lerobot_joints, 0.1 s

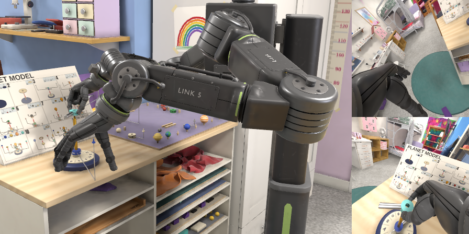R joints 50 23 -61 102 20 -79 92, 569 -9 181, 15 41 -90, 94 -34 0, 15, tips 13 20 104, 13 57 105, 6 38 52, -8 35 47, -18 35 42. L joints 115 134 -113 134 66 -62 14, 287 472 216, 0 0 -100, -99 -17 0, 81, tips 13 10 103, 18 -89 104, 3 -90 105, -11 -90 102, -24 -88 86. Torso joints 809. Base. Camera -57 1151 525, 23 -93 -27, -97 -25 2
{"right_j1.pos": 50.2, "right_j2.pos": 23.2, "right_j3.pos": -61.3, "right_j4.pos": 102.2, "right_j5.pos": 20.4, "right_j6.pos": -78.7, "right_j7.pos": 91.6, "right_grip.pos": 18, "right_thumb_x.pos": 12.7, "right_thumb_y.pos": 20.3, "right_thumb_z.pos": 104.2, "right_index_x.pos": 12.6, "right_index_y.pos": 56.9, "right_index_z.pos": 105.1, "right_middle_x.pos": 5.6, "right_middle_y.pos": 38.0, "right_middle_z.pos": 52.3, "right_ring_x.pos": -8.5, "right_ring_y.pos": 35.1, "right_ring_z.pos": 47.1, "right_little_x.pos": -18.3, "right_little_y.pos": 34.9, "right_little_z.pos": 42.4, "left_j1.pos": 114.7, "left_j2.pos": 134.4, "left_j3.pos": -112.8, "left_j4.pos": 134.3, "left_j5.pos": 66.2, "left_j6.pos": -62.2, "left_j7.pos": 13.5, "left_grip.pos": 100, "left_thumb_x.pos": 12.7, "left_thumb_y.pos": 10.3, "left_thumb_z.pos": 103.3, "left_index_x.pos": 17.7, "left_index_y.pos": -89.1, "left_index_z.pos": 104.2, "left_middle_x.pos": 3.3, "left_middle_y.pos": -89.6, "left_middle_z.pos": 105.2, "left_ring_x.pos": -10.5, "left_ring_y.pos": -90.1, "left_ring_z.pos": 102.1, "left_little_x.pos": -23.7, "left_little_y.pos": -87.9, "left_little_z.pos": 85.7, "t1.pos": 809.4, "forward.pos": 0.0, "left.pos": 0.0, "turn_left.pos": 0.0}

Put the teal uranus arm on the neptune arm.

{"right_j1.pos": 51.5, "right_j2.pos": 23.7, "right_j3.pos": -63.6, "right_j4.pos": 102.1, "right_j5.pos": 20.9, "right_j6.pos": -78.0, "right_j7.pos": 93.6, "right_grip.pos": 0, "right_thumb_x.pos": 13.7, "right_thumb_y.pos": 36.3, "right_thumb_z.pos": 99.6, "right_index_x.pos": 14.9, "right_index_y.pos": 41.4, "right_index_z.pos": 100.6, "right_middle_x.pos": 5.6, "right_middle_y.pos": 38.0, "right_middle_z.pos": 52.3, "right_ring_x.pos": -8.8, "right_ring_y.pos": 34.4, "right_ring_z.pos": 47.9, "right_little_x.pos": -18.0, "right_little_y.pos": 34.9, "right_little_z.pos": 42.3, "left_j1.pos": 114.7, "left_j2.pos": 134.4, "left_j3.pos": -112.9, "left_j4.pos": 134.4, "left_j5.pos": 66.1, "left_j6.pos": -62.1, "left_j7.pos": 13.5, "left_grip.pos": 100, "left_thumb_x.pos": 12.7, "left_thumb_y.pos": 10.3, "left_thumb_z.pos": 103.3, "left_index_x.pos": 17.7, "left_index_y.pos": -89.1, "left_index_z.pos": 104.2, "left_middle_x.pos": 3.3, "left_middle_y.pos": -89.6, "left_middle_z.pos": 105.2, "left_ring_x.pos": -10.5, "left_ring_y.pos": -90.1, "left_ring_z.pos": 102.1, "left_little_x.pos": -23.7, "left_little_y.pos": -87.9, "left_little_z.pos": 85.7, "t1.pos": 809.8, "forward.pos": 0.0, "left.pos": 0.0, "turn_left.pos": 0.0}
